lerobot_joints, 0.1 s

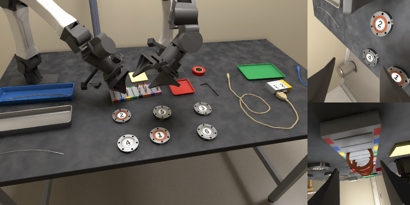R joints 57 11 116 16 63 -31, 242 80 878, -8 71 -70, -99 -12 -1, 66. L joints 5 -2 108 48 50 22, 358 149 987, 27 -67 -69, -1 71 -70, 72. Camera 908 60 1393, -72 17 -67, 20 98 4
{"right_j1.pos": 56.5, "right_j2.pos": 10.9, "right_j3.pos": 115.6, "right_j4.pos": 15.7, "right_j5.pos": 62.5, "right_j6.pos": -31.2, "right_grip.pos": 88, "left_j1.pos": 5.4, "left_j2.pos": -2.1, "left_j3.pos": 108.2, "left_j4.pos": 47.9, "left_j5.pos": 49.9, "left_j6.pos": 22.3, "left_grip.pos": 96}

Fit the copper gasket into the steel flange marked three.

{"right_j1.pos": 58.0, "right_j2.pos": 13.4, "right_j3.pos": 115.6, "right_j4.pos": 13.2, "right_j5.pos": 63.5, "right_j6.pos": -30.3, "right_grip.pos": 88, "left_j1.pos": 5.4, "left_j2.pos": -2.1, "left_j3.pos": 108.2, "left_j4.pos": 47.9, "left_j5.pos": 49.8, "left_j6.pos": 22.3, "left_grip.pos": 96}
